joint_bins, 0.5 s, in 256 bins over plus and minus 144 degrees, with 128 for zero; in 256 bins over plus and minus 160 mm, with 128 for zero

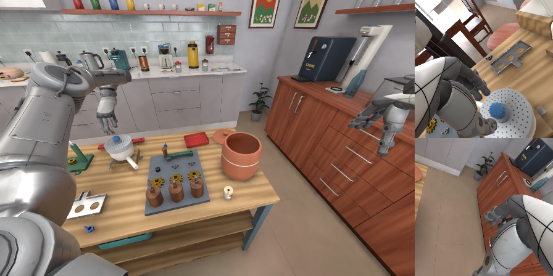R joints 66 76 -28 109 -103 94 -136, 567 -291 372, 0 0 -100, 100 0 0, 104, tips 9 -10 133, 25 112 135, 7 113 135, -11 113 131. L joints 91 67 -119 41 135 -114 -171, 544 647 214, 0 0 -100, 90 43 0, 40, tips 14 -22 134, 25 -79 136, 6 -79 135, -11 -44 71. Torso joints 680. Base. Head 18 38. Camera 138 27 611, 75 24 -62, 31 -95 0

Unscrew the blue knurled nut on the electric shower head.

128 128 128 128 128 128 128 255 128 128 128 128 128 128 128 128 128 128 128 128 125 130 131 135 127 133 131 99 128 128 128 128 128 128 128 128 128 128 128 128 128 128 128 128 128 128
